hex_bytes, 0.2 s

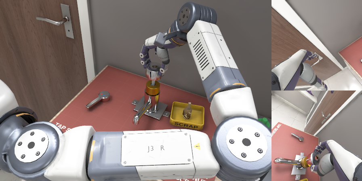R 70 453 612, 0 100 0, -67 0 74, 44, tips 15 17 124, 25 76 125, 5 76 125, -11 43 56, -22 42 51. L -309 270 759, 0 100 0, -45 0 -89, 96, tips 15 12 123, 21 -106 124, 4 -106 125, -13 -107 122, -28 -104 102. Camera 1487, 2 67 74, 100 -3 0

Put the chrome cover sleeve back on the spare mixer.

80E7FE80D800800800B0E800800800800800800800800800800800800800800800800800800800800800000800800800800800800800800800800800800800800800
